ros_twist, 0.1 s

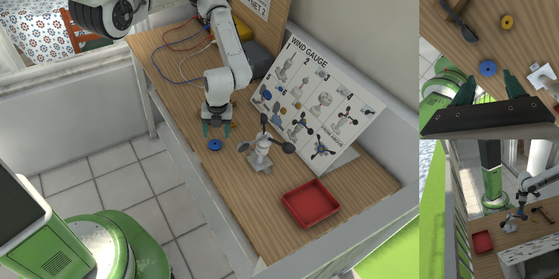R 517 -187 71, 1 0 -100, 63 -78 0, 61. Base. Camera 8 -614 842, 47 42 -77, 67 -74 0

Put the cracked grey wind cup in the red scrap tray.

twist: {linear: {x: 0.006, y: -0.079, z: 0.252}, angular: {x: 0.05, y: -0.12, z: -1.48}}
gripper: {position: 0.026}
cmd_vel: {linear: {x: 0.000, y: 0.000}, angular: {z: 0.00}}
